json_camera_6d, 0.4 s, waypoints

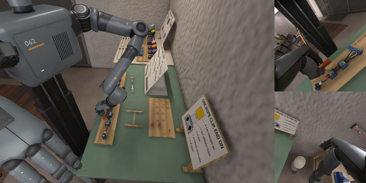R -168 117 255, -2 73 68, 88 33 -34, 96, tips 17 -13 122, 29 106 123, 6 107 125, -18 107 121. L -194 134 825, -1 73 68, 99 12 -12, 9, tips 17 -34 123, 25 -60 124, 6 -59 124, -14 -43 56. Base. Camera 794, 2 -73 -68
{"right": {"position": [-0.168, 0.117, 0.255], "rotation": [0.471, -0.595, 0.651, 0.882, 0.331, -0.336], "gripper": 0.096, "thumb": [0.017, -0.013, 0.122], "index": [0.029, 0.106, 0.123], "middle": [0.006, 0.107, 0.125], "ring": [-0.018, 0.107, 0.121]}, "left": {"position": [-0.194, 0.134, 0.825], "rotation": [0.171, -0.667, 0.725, 0.985, 0.124, -0.118], "gripper": 0.009, "thumb": [0.017, -0.034, 0.123], "index": [0.025, -0.060, 0.124], "middle": [0.006, -0.059, 0.124], "ring": [-0.014, -0.043, 0.056]}, "base": [0.000, 0.000, 0.000]}

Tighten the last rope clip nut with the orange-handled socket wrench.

{"right": {"position": [-0.168, 0.118, 0.254], "rotation": [0.472, -0.595, 0.650, 0.882, 0.331, -0.336], "gripper": 0.096, "thumb": [0.017, -0.013, 0.122], "index": [0.029, 0.106, 0.124], "middle": [0.006, 0.107, 0.125], "ring": [-0.018, 0.107, 0.121]}, "left": {"position": [-0.194, 0.134, 0.824], "rotation": [0.017, -0.675, 0.738, 1.000, 0.017, -0.008], "gripper": 0.013, "thumb": [0.017, -0.032, 0.124], "index": [0.025, -0.062, 0.124], "middle": [0.006, -0.061, 0.124], "ring": [-0.013, -0.042, 0.056]}, "base": [0.000, 0.000, 0.000]}
